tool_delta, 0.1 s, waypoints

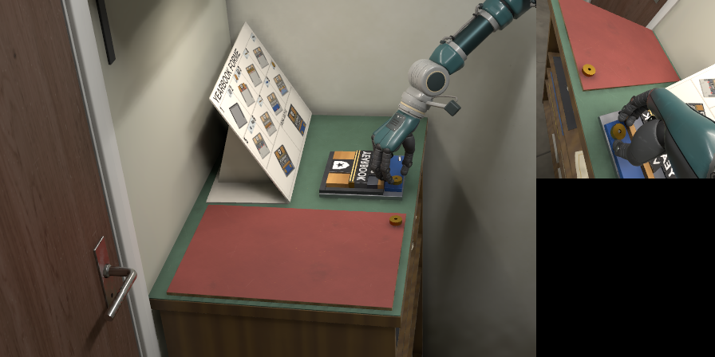R 188 1050 1678, 1 100 1, -86 1 -51, 29, tips 14 25 124, 24 68 125, 6 69 125, -10 41 65, -21 39 59. Base. Camera 1096, -5 52 85, 100 9 0

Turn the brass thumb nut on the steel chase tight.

R500500500500500488499t500501500i500499500m499499500r500500500l500500501 B501500500
